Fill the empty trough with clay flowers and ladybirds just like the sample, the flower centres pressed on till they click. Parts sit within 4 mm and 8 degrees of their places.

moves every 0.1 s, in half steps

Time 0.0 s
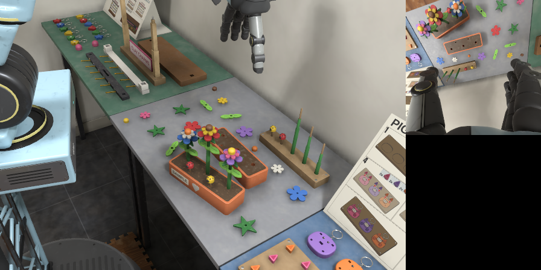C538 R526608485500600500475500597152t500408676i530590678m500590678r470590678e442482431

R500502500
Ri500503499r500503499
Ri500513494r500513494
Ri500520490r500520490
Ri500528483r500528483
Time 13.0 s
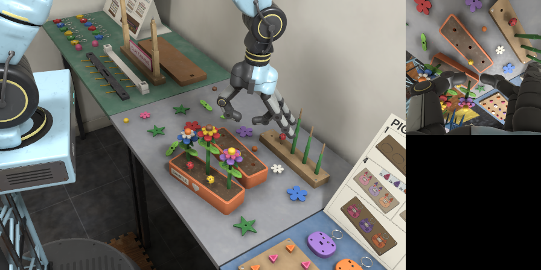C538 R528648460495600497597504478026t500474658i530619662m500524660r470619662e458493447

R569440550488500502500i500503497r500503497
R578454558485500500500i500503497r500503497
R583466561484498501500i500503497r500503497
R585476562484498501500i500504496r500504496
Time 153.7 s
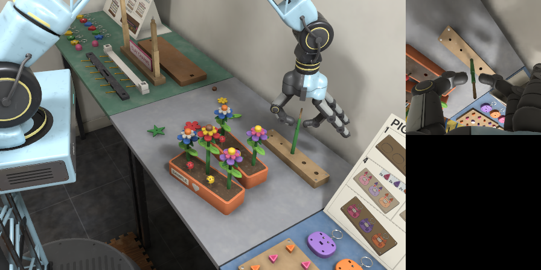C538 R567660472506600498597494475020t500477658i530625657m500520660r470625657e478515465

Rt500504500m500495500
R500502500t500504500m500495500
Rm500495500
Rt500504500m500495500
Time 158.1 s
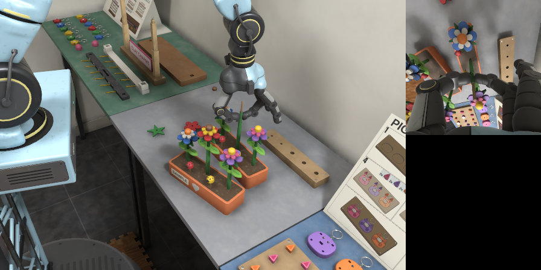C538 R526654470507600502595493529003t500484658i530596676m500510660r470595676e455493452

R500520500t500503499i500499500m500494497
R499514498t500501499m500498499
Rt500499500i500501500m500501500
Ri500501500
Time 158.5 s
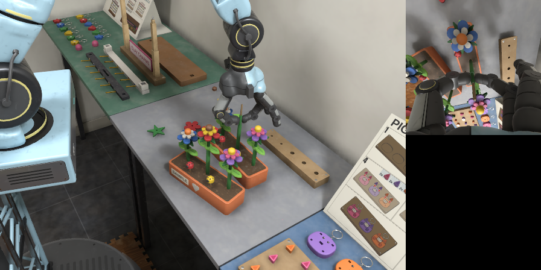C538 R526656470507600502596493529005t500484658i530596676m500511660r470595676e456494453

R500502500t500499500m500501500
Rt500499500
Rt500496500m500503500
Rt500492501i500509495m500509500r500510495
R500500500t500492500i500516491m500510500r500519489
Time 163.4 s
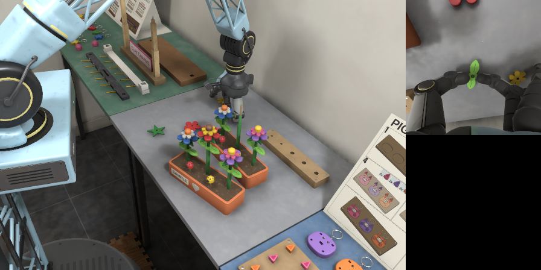C538 R524691525500600500472500596013t500480658i530624657m500517661r470625657e481527478

Rt500499499m500499499
Rt500501498i500496503m500496497r500496503
R500496500i500493506m500495497r500493506
R500486500t500503498i500492506m500495498r500492506
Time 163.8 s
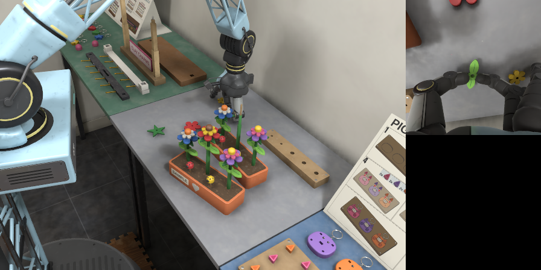C538 R524690525500600500472500596013t500479658i530620661m500515660r470620661e480527478

R499470498i500492506r500492506
R501454496500502500500i500492506r500492506
R502428487500508500500i500492505r500493505
R503410474500516500500i500492505r500492505
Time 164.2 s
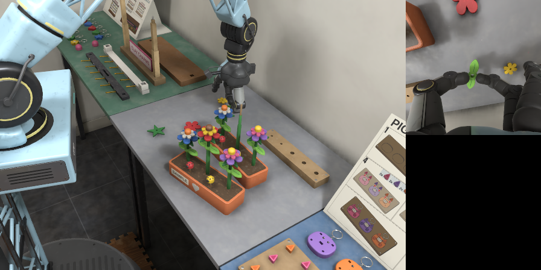C538 R525677523500600500476500597012t500480658i530610668m500515660r470611667e477520474

R504408459500526500500i500492505r500492505
R505418446501534502500r500493504
R508434441499536502500i500494503r500494504
R506448438498538501500
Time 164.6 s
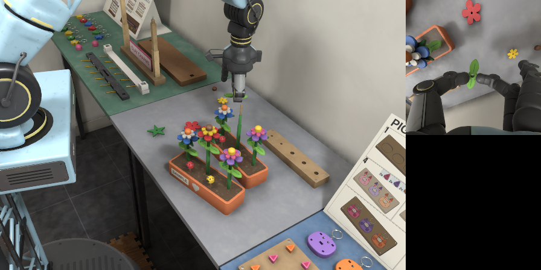C538 R526661511500600500500500600012t500480658i530602672m500515660r470602672e469507464

R506456442498538501500
R505460440498538501500
R507460439501538502500
R507460439500538500500
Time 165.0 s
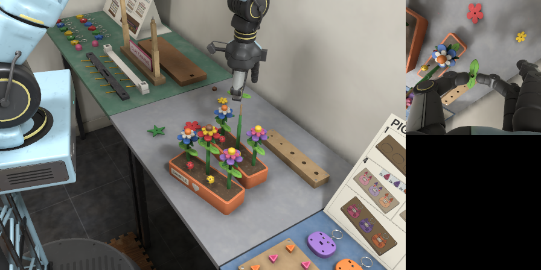C538 R527651499500600501529499596012t500480658i530600673m500515660r470601673e462499457

R507458439498536501500
R505458440498536501500
R507458439500538500500e461470474
R506460438500538500500
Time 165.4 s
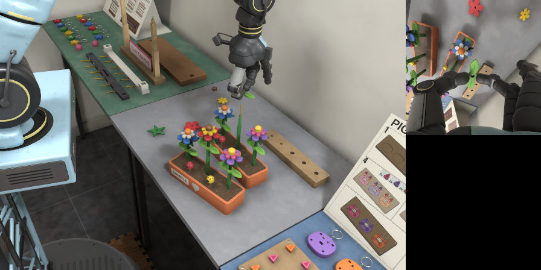C538 R528642485501600501554499584012t500480658i530600673m500515660r470601673e455493451

R506460442499536502500
R508462443499536502500
R508470450498532501500
R504482457498526501500
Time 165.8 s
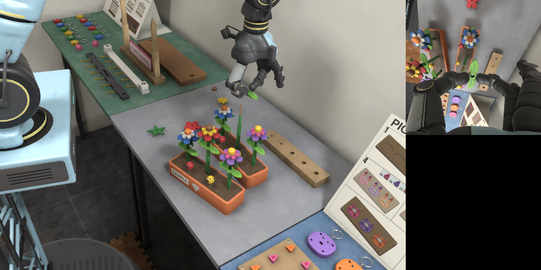C538 R529635475500600500572500570012t500480658i530600673m500515660r470601673e450489446

R501502475500516500500
R502516487
R501516496498502501500
hold
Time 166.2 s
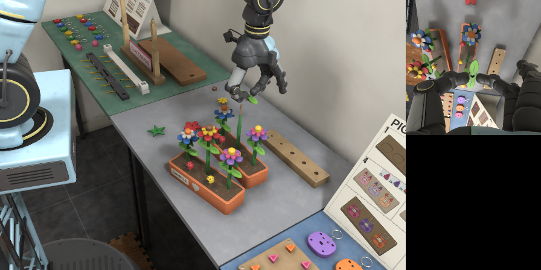C538 R530636471500600500577500564012t500480658i530600673m500515660r470601673e450489445

hold
hold
R491504497502500499500
R481506491
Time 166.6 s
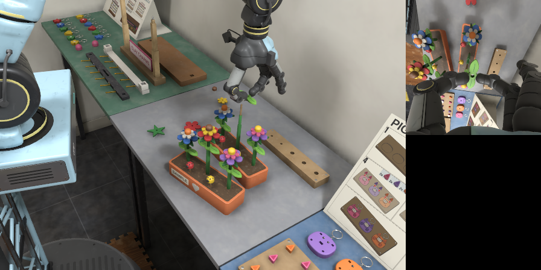C538 R528636471500600500577500564012t500480658i530600673m500515660r470601673e450488445

R478506490501500498500
R483506491501500498500
R490508495
R497512497
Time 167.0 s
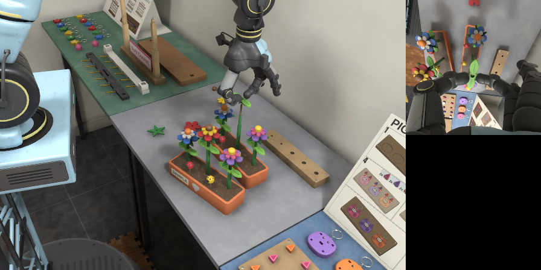C538 R525637469501600501577498564012t500480658i530600673m500515660r470601673e448487444

R500512500
R501512502
R500512500
R500512500
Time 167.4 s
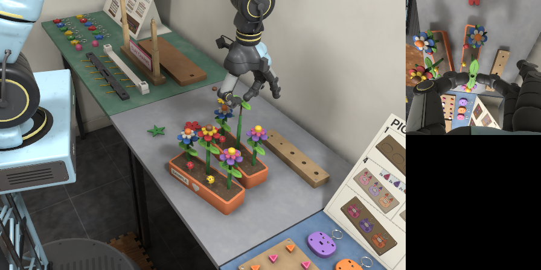C538 R525639470501600501577498564012t500480658i530600673m500515660r470601673e449488444

R500510500
R500510500
R501518498
R501528498
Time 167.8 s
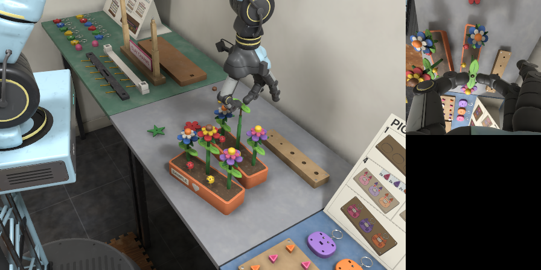C538 R525642469501600501577498564012t500480658i530600673m500515660r470601673e451489445

R500536500
R500542500
R500546500
R500548500
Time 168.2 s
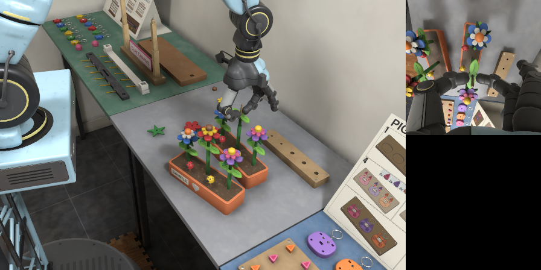C538 R526651469501600501577499564012t500480658i530600673m500515660r470601673e456492447

R500540500
R498530501
R498516499
hold
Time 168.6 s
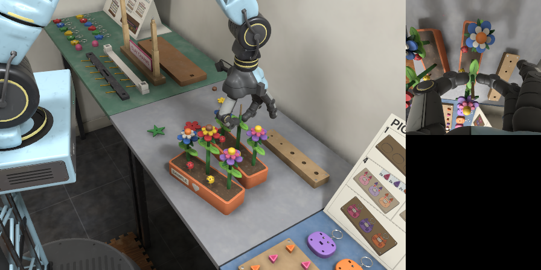C538 R525656469501600501577499564012t500480658i530600673m500515660r470601673e460495449

R500502500
hold
Rt500503499i500500501m500497499r500499500
R500504500t500501500m500499500
Rt500499500i500499500m500501500r500501500
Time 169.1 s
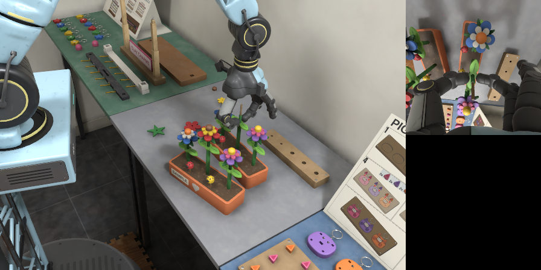C538 R525656469501600501577498564012t500480658i530601673m500515660r470600674e460495449

Ri500499500r500501500
Rt500498500m500501500
R500500500t500496500i500512493m500505500r500510494
R500498500t500498500i500518489r500515490
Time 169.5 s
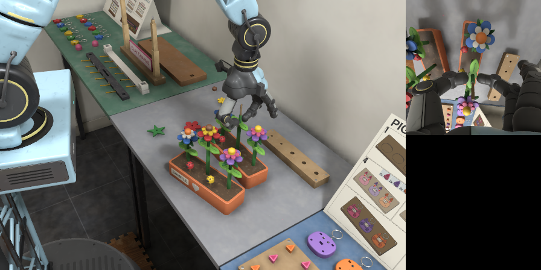C538 R525656469501600501577498564018t500477658i530606670m500518660r470606671e460495449

R500490500i500518488r500516489
R500478500i500513491r500513490
R500458500i500508494r500509493
R498440501t500499500i500505496m500501500r500506495
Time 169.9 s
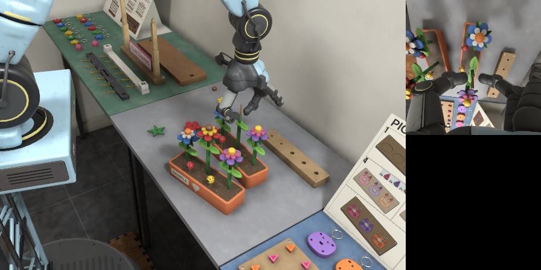C538 R525651470501600501577498564021t500477658i530622659m500521660r470621660e457493447

R487422506500498500500t500496500m500505500
R471420515500496500500t500494500m500506500r500502498
R445458527500492500500
R424506539499490502500
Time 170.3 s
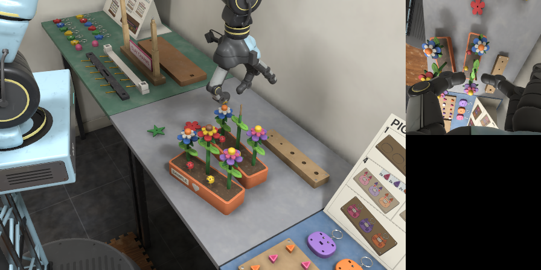C538 R517637474502600502574498567031t500472658i530624657m500526660r470624657e444485443

R419542545499490502500
R421554542501490502500
R422560540500490500500
R422560540500490500500
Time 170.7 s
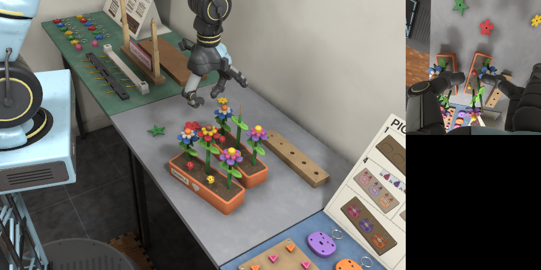C538 R500648483501600501569499572032t500471658i530624657m500527660r470625657e442486448

R421560542499490502500
R420560540501490502500e492510542
R422560540500490500500e490512545
R420560540500490500500e493514546
